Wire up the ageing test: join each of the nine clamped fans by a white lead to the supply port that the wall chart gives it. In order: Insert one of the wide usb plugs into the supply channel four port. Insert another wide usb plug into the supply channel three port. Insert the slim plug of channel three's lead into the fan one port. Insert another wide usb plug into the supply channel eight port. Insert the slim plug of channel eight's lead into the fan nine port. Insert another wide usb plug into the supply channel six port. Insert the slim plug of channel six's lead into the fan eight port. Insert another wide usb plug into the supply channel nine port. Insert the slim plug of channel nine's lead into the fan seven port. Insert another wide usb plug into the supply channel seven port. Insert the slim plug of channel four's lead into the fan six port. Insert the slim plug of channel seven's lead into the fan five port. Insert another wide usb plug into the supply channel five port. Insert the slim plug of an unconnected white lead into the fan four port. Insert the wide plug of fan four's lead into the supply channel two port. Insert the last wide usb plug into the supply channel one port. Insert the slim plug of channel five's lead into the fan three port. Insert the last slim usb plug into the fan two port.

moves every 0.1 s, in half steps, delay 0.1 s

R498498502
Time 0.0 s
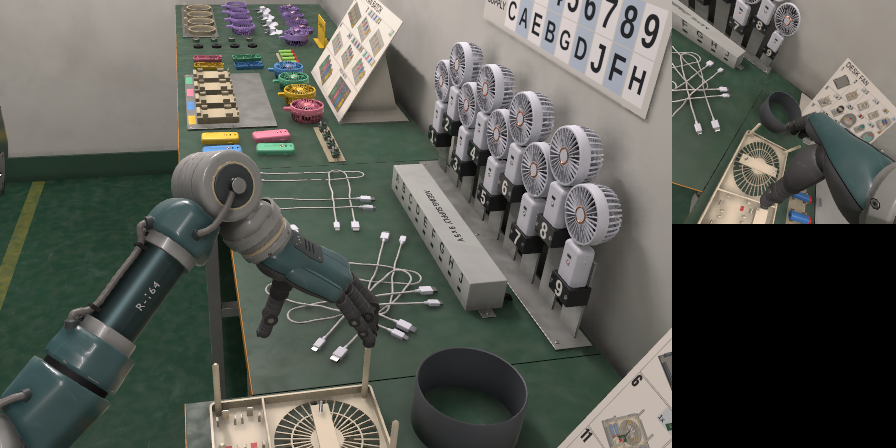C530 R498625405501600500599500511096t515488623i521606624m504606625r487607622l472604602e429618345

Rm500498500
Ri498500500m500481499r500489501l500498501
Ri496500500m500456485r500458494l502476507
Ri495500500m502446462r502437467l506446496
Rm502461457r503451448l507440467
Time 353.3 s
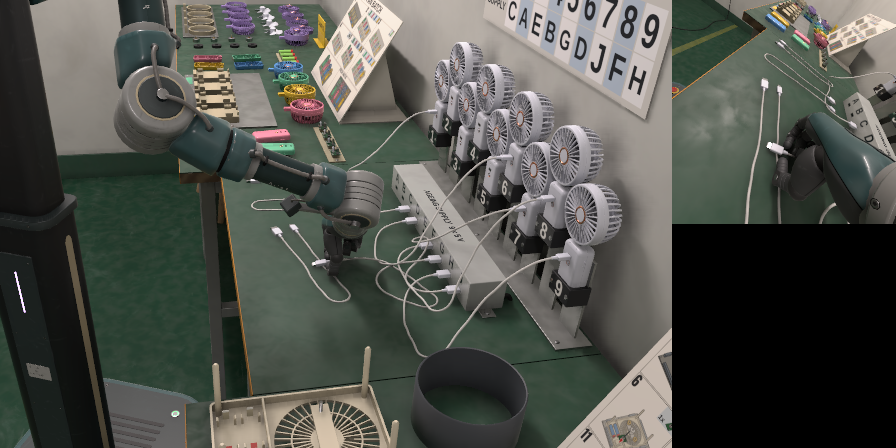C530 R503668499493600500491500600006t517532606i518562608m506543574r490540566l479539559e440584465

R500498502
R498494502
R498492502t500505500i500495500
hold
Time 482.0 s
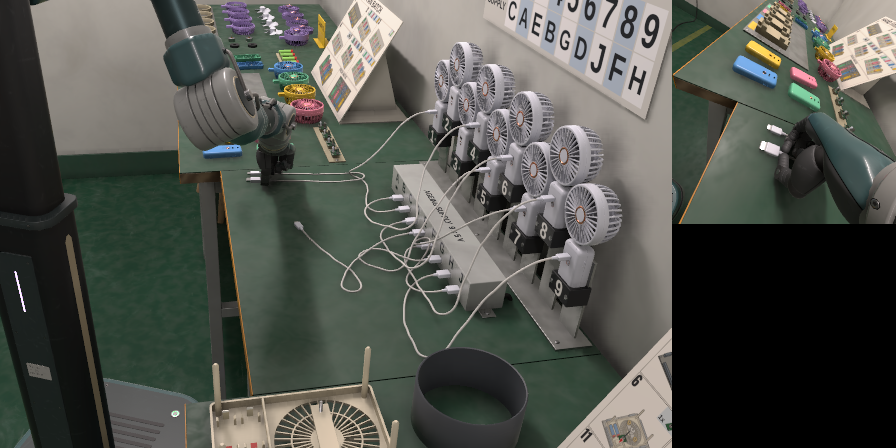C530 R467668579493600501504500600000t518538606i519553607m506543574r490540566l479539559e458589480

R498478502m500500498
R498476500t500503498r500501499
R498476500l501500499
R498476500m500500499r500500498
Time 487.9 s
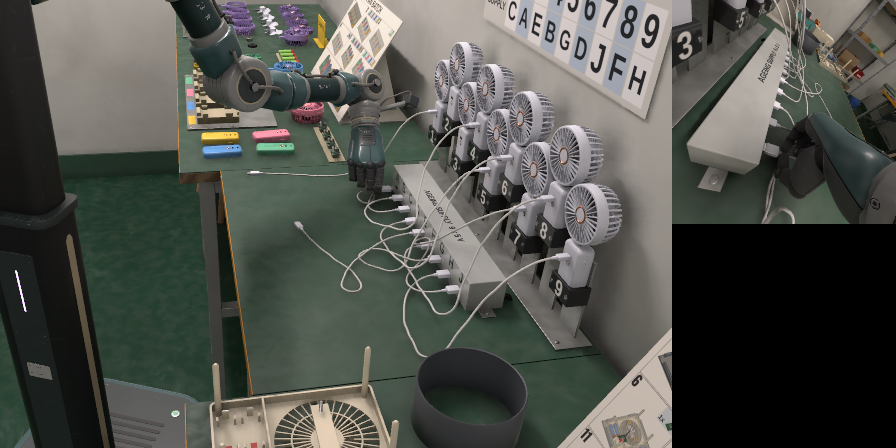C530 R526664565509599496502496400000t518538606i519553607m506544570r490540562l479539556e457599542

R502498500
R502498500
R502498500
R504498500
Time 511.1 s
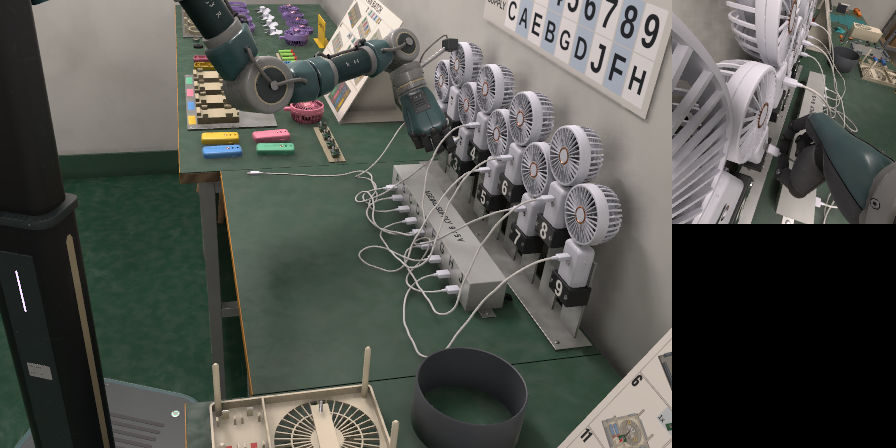C530 R560637563541589518516513402000t518538607i523551608m507545563r490543555l478542550e468596530

R500494500
R498494500
R498492500
R498490498
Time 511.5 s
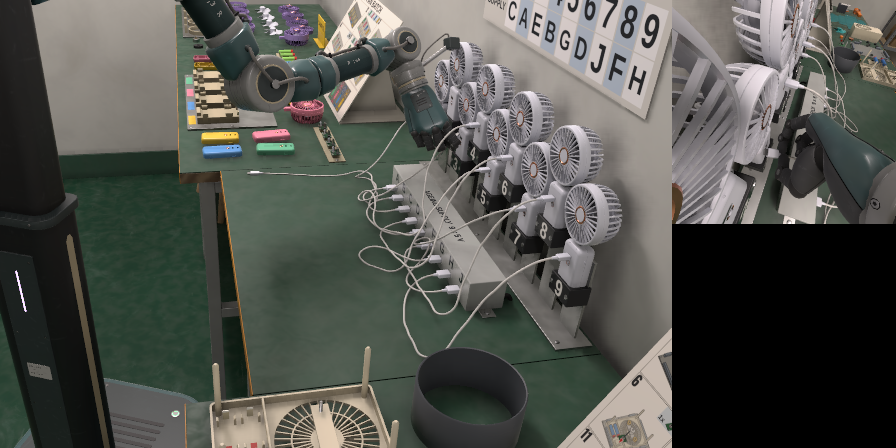C530 R560637564541589518516513402000t517538607i524551608m507545563r490543555l478542550e468595530

R498490498
R498492498
R498492498
R496490498
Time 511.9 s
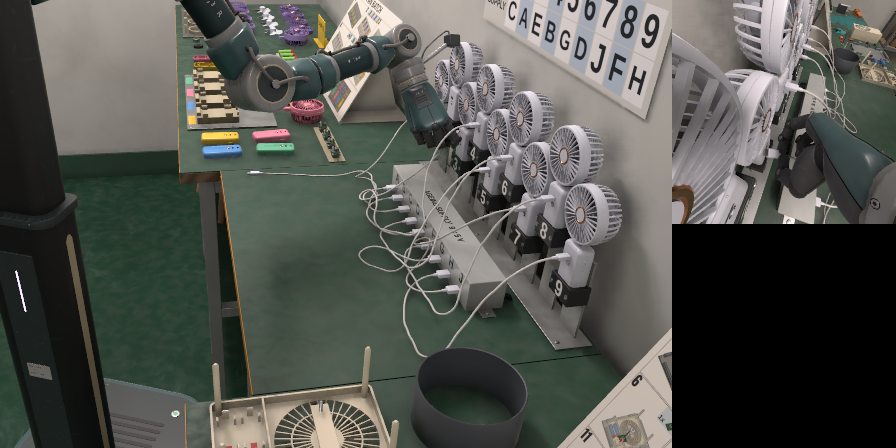C530 R560635564541589518516513402000t517538607i524551608m507545563r490543555l478542550e468595530

R496492498
R498492498
R498492498
R496492498
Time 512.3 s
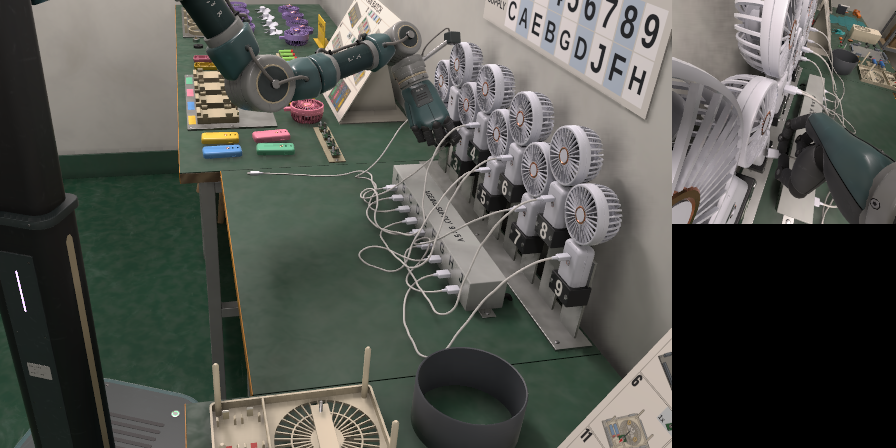C530 R560634563541589518516513402000t517538607i524551608m507545563r490543555l478542550e469595530

R496492498
R496492498
R496492496
R496494496
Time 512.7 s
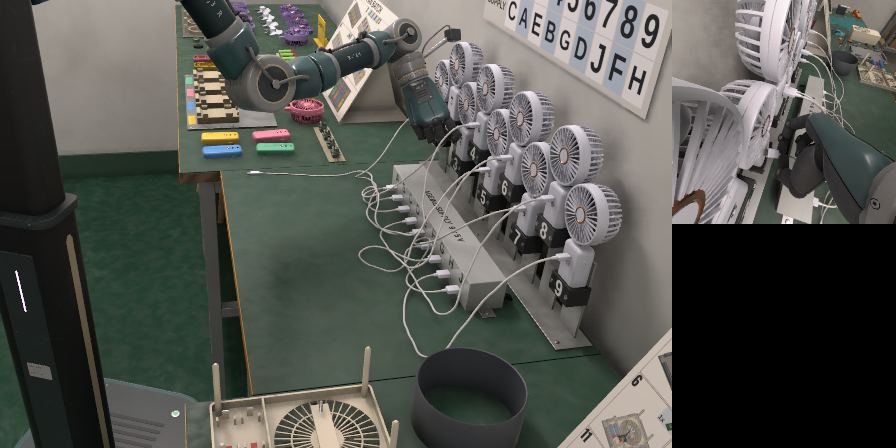C530 R560632563541589518516513402000t517538607i524551608m507545563r490543555l478542550e469595530

hold
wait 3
R496496498
hold
hold
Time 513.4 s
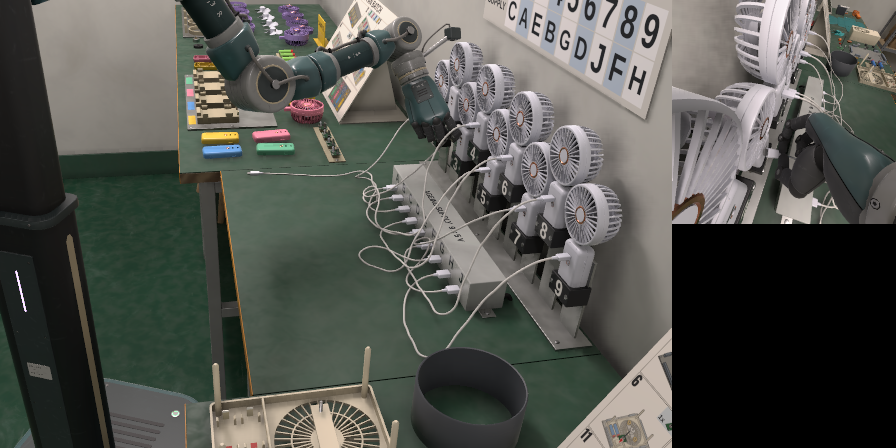C530 R560632563541589518516513402000t517538607i524551608m507545563r490543555l478542550e468595530

hold
R496498500
R494498499
R494498498
R492498497
R490502497502508496500
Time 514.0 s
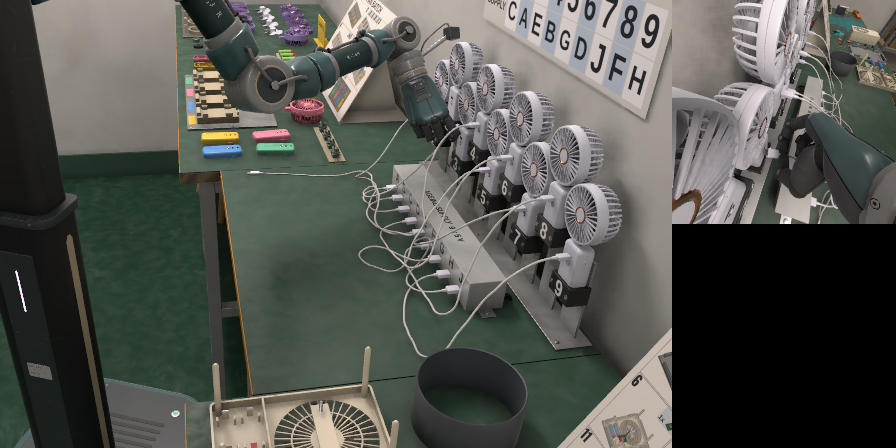C530 R559632563541589518516513402000t517538607i524551608m507545563r490543555l478542550e468596529

R488508497502516494500
R486516497501528492500
R482520498501536488500
R480522498501538486500
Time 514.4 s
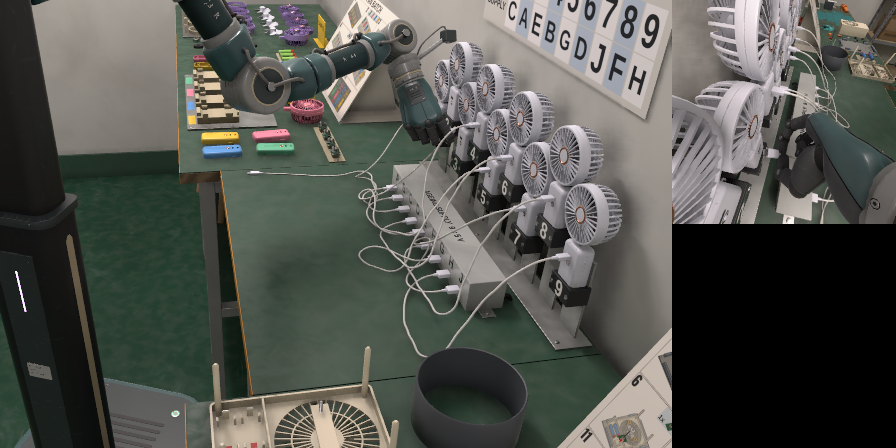C530 R558633562546587514505514401000t517538607i524551608m507545563r490543555l478542550e466596532

R480520496501538488500
R484516497501530490500
R488512499501522492500
R492506497500512496500
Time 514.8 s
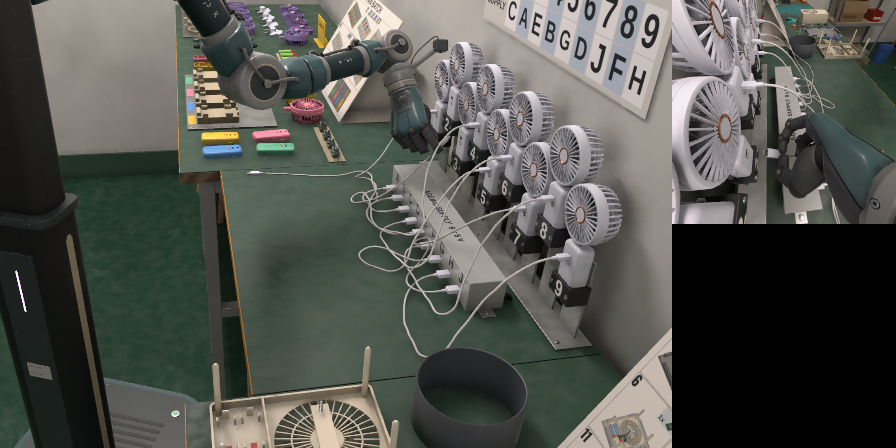C530 R555638562556583501480515403000t517538607i524551608m507545563r490543555l478542550e464596539

R496500498
hold
hold
R478498494500496500500
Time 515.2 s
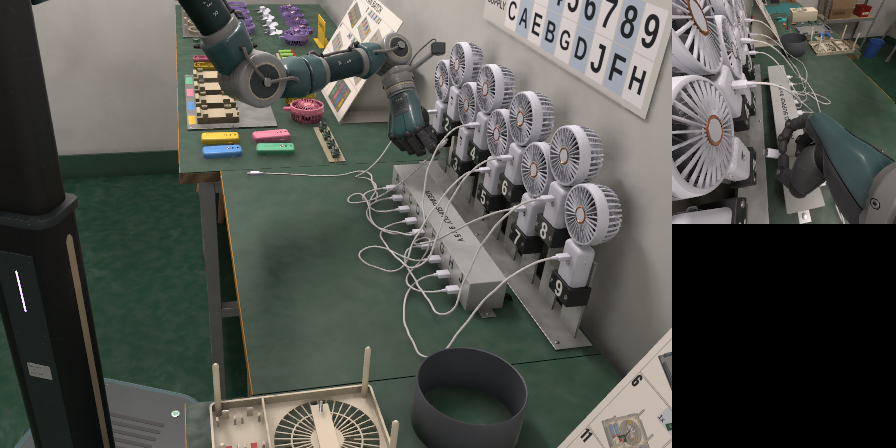C530 R554639562557582499475515404000t517538607i524551608m507545563r490543555l478542550e464596540

R455498490500492500500
R423498485500488502500e434536468
R405498482500484502500e417540461
R395500479500480502500t501508496e419536437
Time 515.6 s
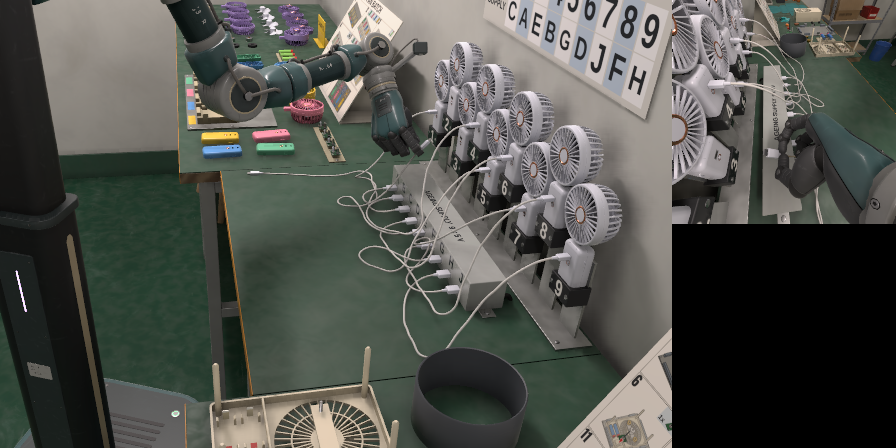C530 R543639560556583502482515403000t517538607i524551608m507545563r490543555l478542550e456601536

R397502479504474504500t501509495i497493495e425526419
R401508480509460507500t502510494i498492494e420516401
R407512482513444509500t502512493i498491494e422504381
R421512485517432511500t503513492i500488492e465482346
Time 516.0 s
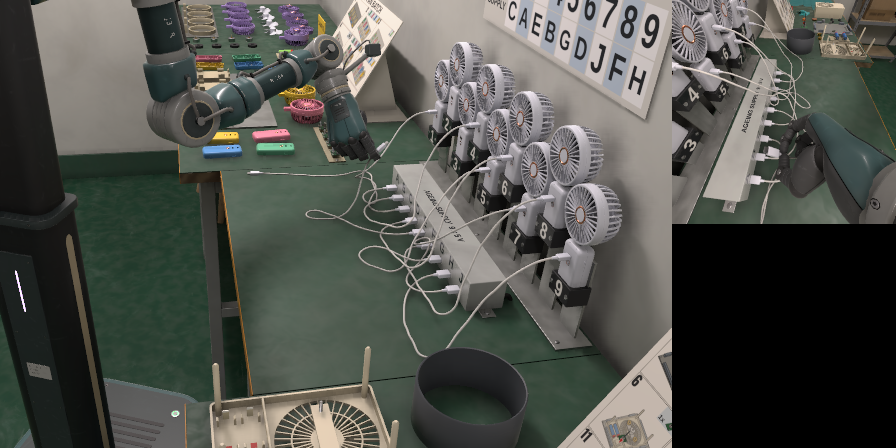C530 R521640556551584520506520402000t516539607i520551608m507545563r490543555l478542550e437607519

R437514491521428516500t504514492i503487491e504458334
R448518494518424522500e516446357
R454518498516424523500e518444385
R456516502510424521500e530444406
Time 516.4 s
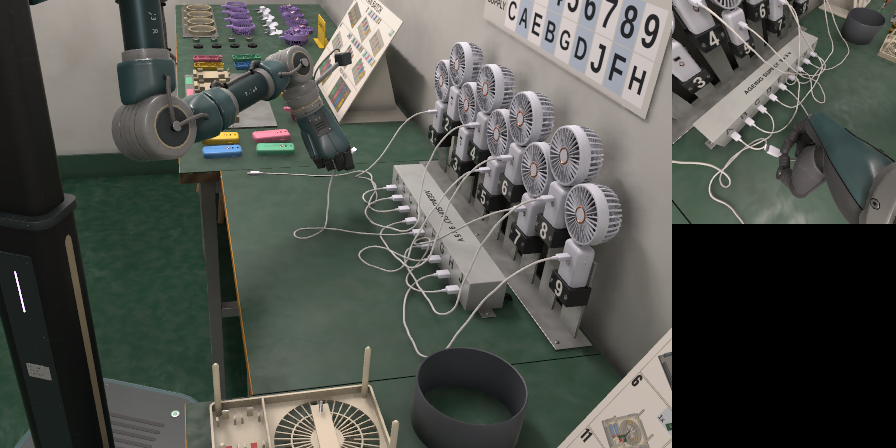C530 R506644556520584550551535421000t516539607i519551608m507545563r490543555l478542550e433600487

R457516504506422521500e549442422
R457516506500422518500e564440437
R457518506495420512500e572442454
R455518508490420503500e575446470
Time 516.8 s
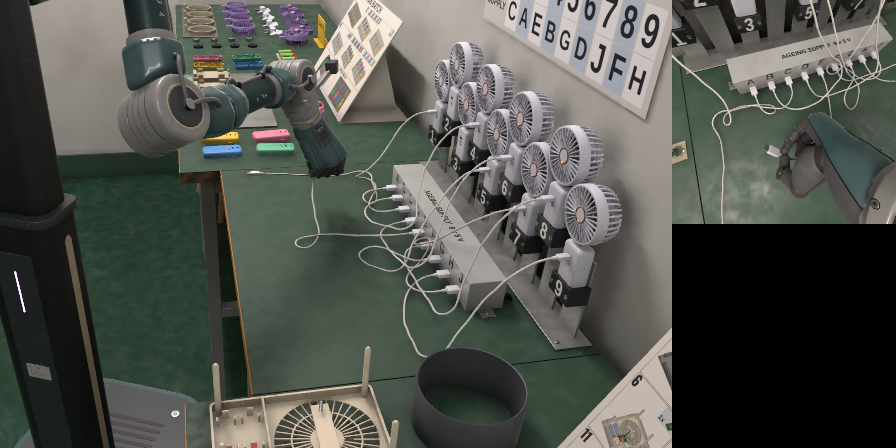C530 R495647556478583552580546461000t516539607i519551608m507545563r490543555l478542550e442588470

R453518510488420497500
R451516510489422485500t503512493i502489492
R451514510494424471500t503511494i502490493
R451512506501430460500t503512493i502489492
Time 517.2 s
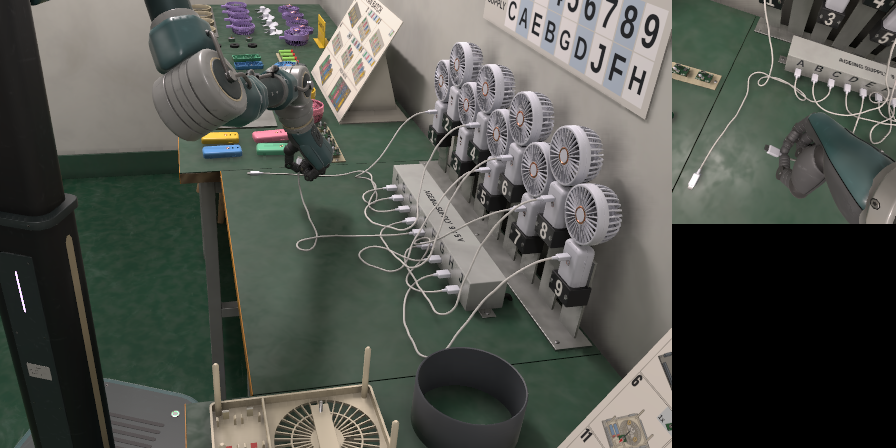C530 R486651557460587529591541503000t516539607i519551608m507545563r490543555l478542550e455578465

R453514504508436453500t503511494i502490493
R460530503514446455500t503512493i502489492
R468546501515456463500t504513492i503488491e453510488
R480548500510474479500t504514492i503487491e466514499
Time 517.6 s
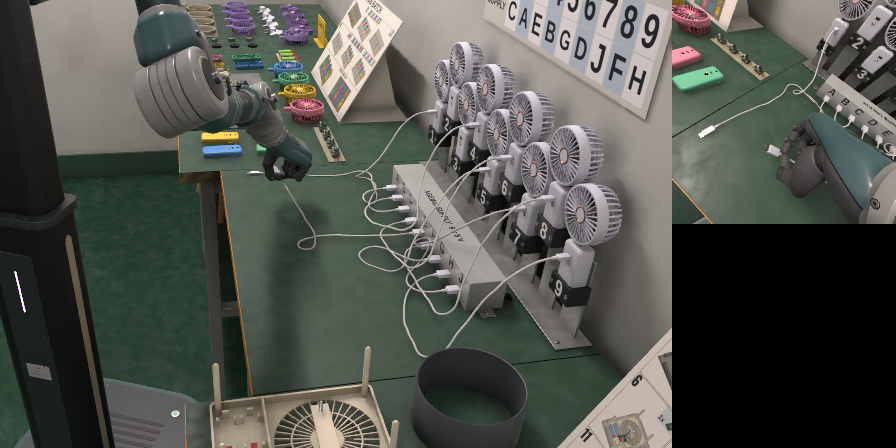C530 R476657558482597518586507551000t516539607i519551608m507545563r490543555l478542550e451576461

R492540501e481516506
R500528502t503512493i502489492e491514509
R500520500t503508496i502492495e497508508
R498514500t502507497i501493496e499506506
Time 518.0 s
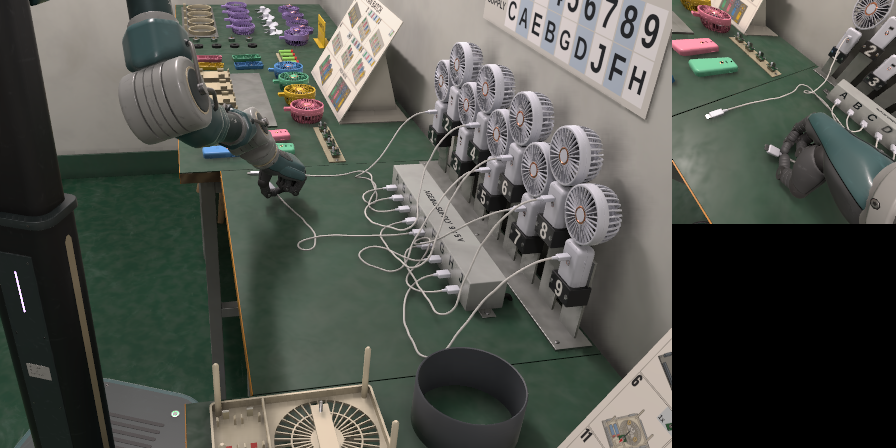C530 R475665558486597520582500558000t516539607i520551608m507545563r490543555l478542550e445579462

R498512502e499506506
R500510502e499506506
R500508502500500498500e500504504
Rt502504497i501497497m500500502r500499502l500499501
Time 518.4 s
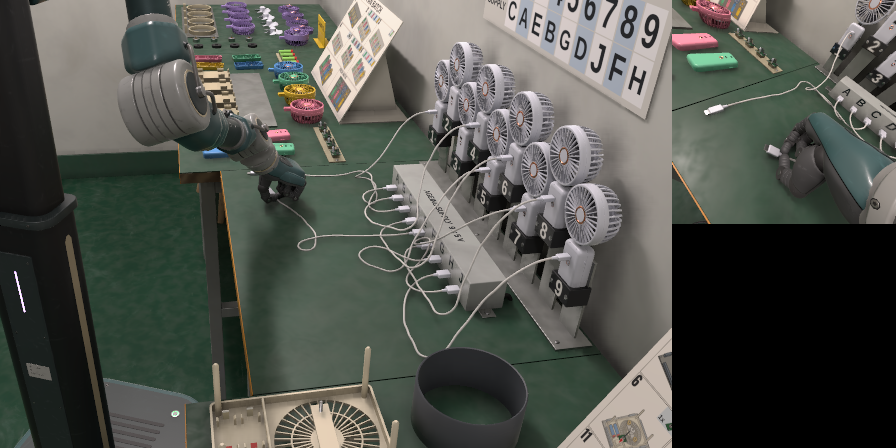C530 R475667558486597520582500558000t516538607i519551609m507545563r490543555l478542550e444580463

Rt502497499i500505499m500499503r500499504l501499503
Rt502493500i499510499m500499509r500498508l501497506
Rt501492502i498511500m500500506r500499505l501498507
Rt500495500i499507500m499500506
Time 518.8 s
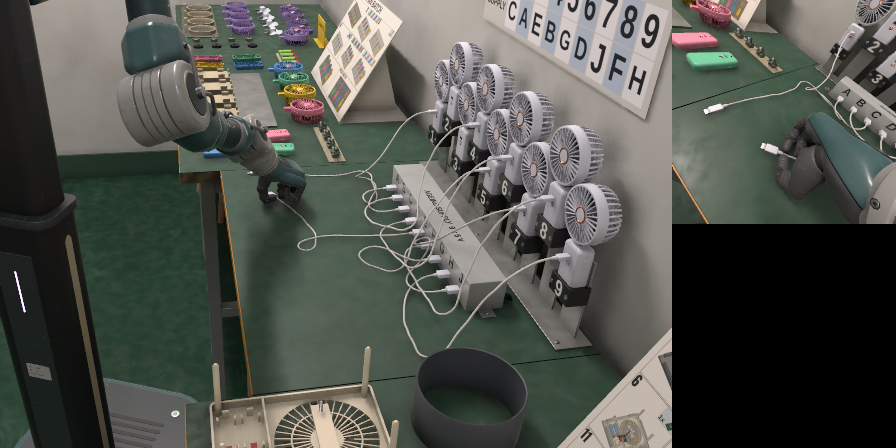C530 R475667558487597520582499558002t518534607i519559607m507544569r490541562l479539555e444581463

Rm499500502r500500502
Rt500500499m500500502l500500502
Rm500500502r500500502
Rr500500502
Ri500499500
Rr500499501
